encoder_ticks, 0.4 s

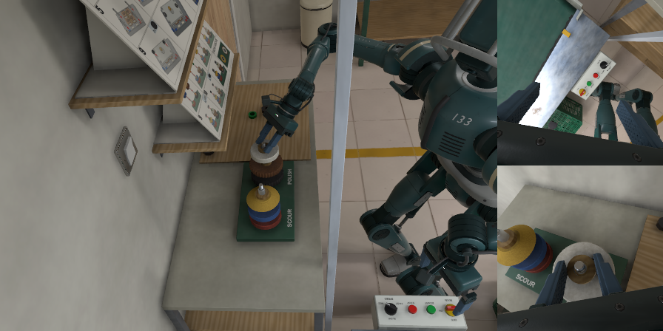R joints 91 63 -89 115 -121 58 49, 552 -245 981, 68 14 -72, 20 -98 0, 39. L joints -15 108 24 120 110 -89 36, 349 360 1012, 0 0 -100, 0 -100 0, 110. Torso joints 346. Base. Camera 781 654 1906, -13 -66 -74, -94 31 -12
3080,2768,1032,3354,675,2713,2601,39,1882,3282,2327,3410,3298,1037,2455,110,346,0,0,2048

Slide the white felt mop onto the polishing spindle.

3071,2768,1004,3353,645,2686,2621,54,1882,3282,2326,3410,3298,1037,2455,110,346,0,0,2048
